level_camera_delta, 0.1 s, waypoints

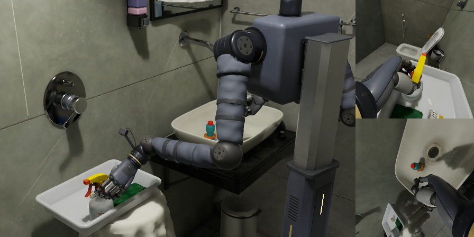R 239 662 1741, -93 21 -31, -7 73 68, 0, tips 33 78 94, 28 107 124, 5 40 64, -10 38 58, -22 37 55. L -264 774 1266, -73 67 9, 13 0 99, 23, tips 15 -30 123, 21 -69 125, 4 -67 124, -12 -62 122, -27 -65 109. Base. Camera 1622, 0 38 93, 100 0 0

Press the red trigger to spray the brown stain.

R501500500502499500500t500500500i501504497m500500500r500500500l500500500 L500494500500500500486t503472489i499522493m500509497r500500500l500500500 B500500500
